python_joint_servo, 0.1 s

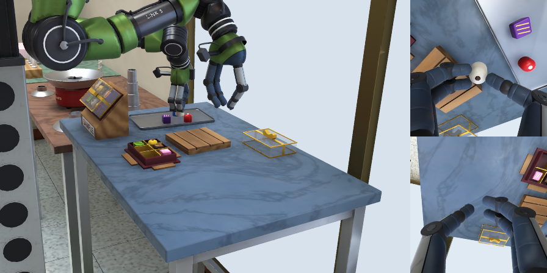R joints -4 -21 130 -38 -95 -114, 341 -270 202, 0 0 -100, -34 94 0, 12, tips 0 -15 145, 12 14 147, -12 14 147. L joints -30 -8 97 -37 -82 -100, 408 105 68, -2 -2 -100, 67 74 -3, 18, tips 0 18 129, 12 -18 131, -12 -16 131. Torso joints 831. Base. Camera -205 -1165 490, 46 82 -34, 88 -48 2
right.servo_j([-0.074, -0.366, 2.270, -0.669, -1.656, -1.987])
right.gripper.move(0.012)
right.move_thumb(0.000, -0.015, 0.145)
right.move_index(0.012, 0.014, 0.147)
right.move_middle(-0.012, 0.014, 0.147)
left.servo_j([-0.518, -0.135, 1.691, -0.653, -1.423, -1.740])
left.gripper.move(0.018)
left.move_thumb(0.000, 0.018, 0.129)
left.move_index(0.012, -0.018, 0.131)
left.move_middle(-0.012, -0.016, 0.131)
torso.move(0.831)
base.move(0.000, 0.000, 0.000)

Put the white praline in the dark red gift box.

left.servo_j([-0.766, -0.231, 1.782, -0.640, -1.392, -1.778])
left.gripper.move(0.016)
left.move_thumb(0.000, 0.017, 0.129)
left.move_index(0.012, -0.016, 0.131)
left.move_middle(-0.012, -0.016, 0.130)
